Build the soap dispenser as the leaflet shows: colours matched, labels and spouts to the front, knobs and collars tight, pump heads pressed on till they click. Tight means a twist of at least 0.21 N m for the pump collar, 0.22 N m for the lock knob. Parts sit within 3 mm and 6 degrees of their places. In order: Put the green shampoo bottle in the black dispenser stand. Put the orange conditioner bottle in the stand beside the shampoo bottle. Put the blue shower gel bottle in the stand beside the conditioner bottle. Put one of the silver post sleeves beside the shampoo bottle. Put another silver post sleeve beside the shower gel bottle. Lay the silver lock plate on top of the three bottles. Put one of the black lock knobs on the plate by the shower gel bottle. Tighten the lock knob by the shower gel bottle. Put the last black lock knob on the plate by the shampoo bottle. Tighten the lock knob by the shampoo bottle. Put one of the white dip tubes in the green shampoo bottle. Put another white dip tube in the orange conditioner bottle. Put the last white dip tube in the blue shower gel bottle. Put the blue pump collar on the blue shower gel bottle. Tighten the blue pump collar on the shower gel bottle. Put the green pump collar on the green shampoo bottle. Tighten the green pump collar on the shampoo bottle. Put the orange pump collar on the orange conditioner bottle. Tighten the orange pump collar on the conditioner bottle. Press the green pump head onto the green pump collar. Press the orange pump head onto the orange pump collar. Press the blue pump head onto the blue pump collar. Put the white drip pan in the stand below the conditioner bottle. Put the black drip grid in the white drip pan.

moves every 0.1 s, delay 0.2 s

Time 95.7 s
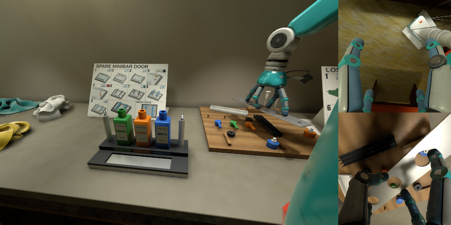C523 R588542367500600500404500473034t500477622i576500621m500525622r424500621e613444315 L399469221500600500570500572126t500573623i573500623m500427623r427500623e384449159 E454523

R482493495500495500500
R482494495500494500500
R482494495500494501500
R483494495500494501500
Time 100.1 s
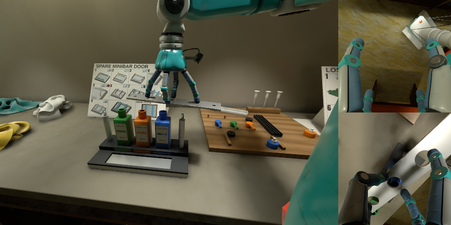C523 R502527344500600500466500406034t500477622i576500621m500525622r424500621e574464347 L399469221500600500570500572126t500573623i573500623m500427623r427500623e384449159 E454523

R483497495500494500500
R482497494500495500500
R482498494500495500500
R483498494500494500500
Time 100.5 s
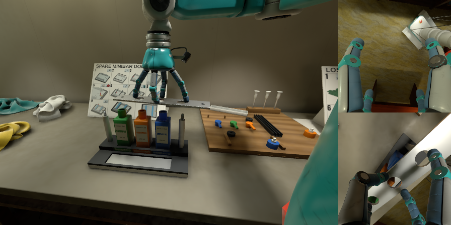C523 R493527342500600500475500403034t500477622i576500621m500525622r424500621e566465349 L399469221500600500570500572126t500573623i573500623m500427623r427500623e384449159 E454523

R483499495500494500500
R483500495501495500500
R484501495501496500500
R487503496
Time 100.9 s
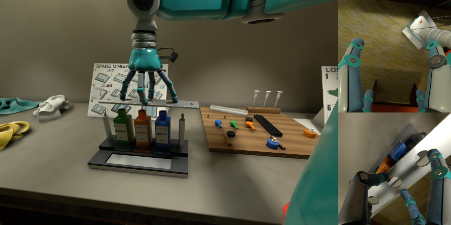C523 R485527340500600500484500401034t500477622i576500621m500525622r424500621e558467349 L399469221500600500570500572126t500573623i573500623m500427623r427500623e384449159 E454523

R491505497500499501500
R496503498
hold
hold
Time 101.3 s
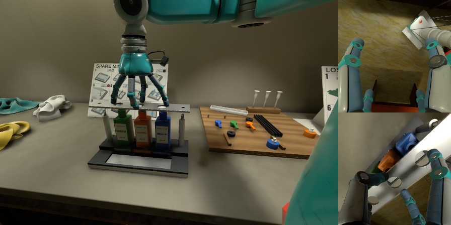C523 R480530339500600500487500401034t500477622i576500621m500525622r424500621e551469350 L399469221500600500570500572126t500573623i573500623m500427623r427500623e384449159 E454523

R501498499500501500500
R501498500500506500500
R501498500500512500500
R500498500500515500500e499498499
R500498500500515500500
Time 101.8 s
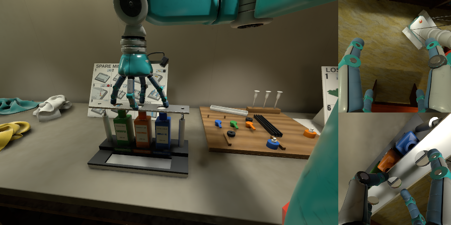C523 R480530339500600500483500401034t500477622i576500621m500525622r424500621e551470350 L399469221500600500570500572126t500573623i573500623m500427623r427500623e384449159 E454523

R501498500500515500500
R501498500500515500500
R501498500500515500500
R501498500500515500500
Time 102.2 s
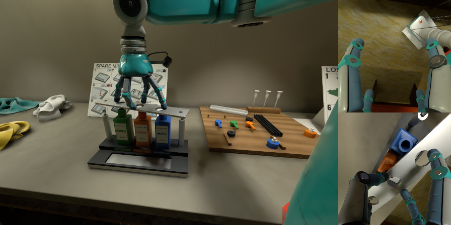C523 R480530339500600500461500408034t500477622i576500621m500525622r424500621e551469350 L399469221500600500570500572126t500573623i573500623m500427623r427500623e384449159 E454523

R501498500500515501500
R501498501500515501500
R501498500500515500500
R500498500500515500500
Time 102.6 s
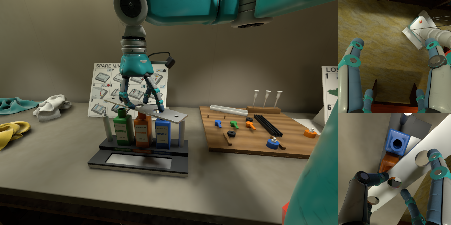C523 R480530339500600500441500419034t500477622i576500621m500525622r424500621e551469350 L399468221500600500570500572126t500573623i573500623m500427623r427500623e384449159 E454523

R500498500500515500500
R501498500500515500500e501498500
R501498500500515500500
R501498500500515500500
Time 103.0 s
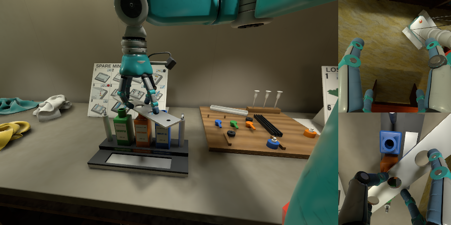C523 R480530340499600500426500433034t500477622i576500621m500525622r424500621e551470350 L399468221500600500570500572126t500573623i573500623m500427623r427500623e384449159 E454523

R501499500500515500500
R501498500500515501500
R501498500500515501500
R501498500500515500500
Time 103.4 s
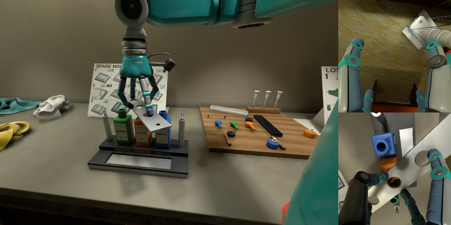C523 R480531340500600501411500454034t500477622i576500621m500525622r424500621e551470350 L399469221500600500570500572126t500573623i573500623m500427623r427500623e384449159 E454523

R500498500500515500500
R500498500499515500500e499498501
R501498500499514500500
R501497500500514500500
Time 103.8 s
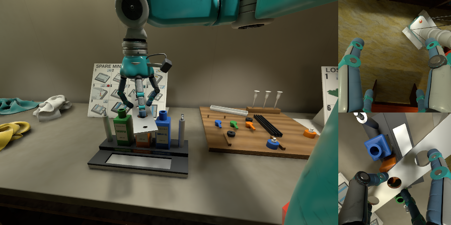C523 R480531341499600501403500476034t500477622i576500621m500525622r424500621e552470350 L399469221500600500570500572126t500573623i573500623m500427623r427500623e384449159 E454523

R501498500500515500500 L501499499
R501498500500515500500
R501498500500515500500
R501498500500515500500
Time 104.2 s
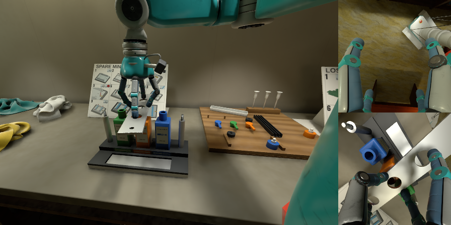C523 R480531341500600500400500496034t500477622i576500621m500525622r424500621e552470350 L399469221500600500570500572126t500573623i573500623m500427623r427500623e384449159 E454523

R501498500500515500500
R500498500500515501500
R500498500500515501500
R501498500500515500500
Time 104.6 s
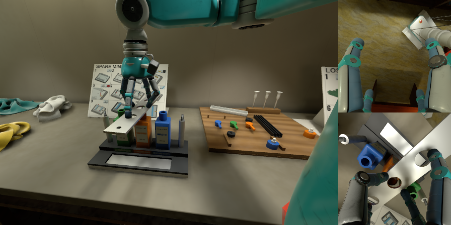C523 R480532341500600500402500519034t500477622i576500621m500525622r424500621e552470350 L399469221500600500570500572126t500573623i573500623m500427623r427500623e384449159 E454523

R501498500500515500500e499496500 Le500501500
R501498500500515500500
R501498500500515500500
R500498500500515500500
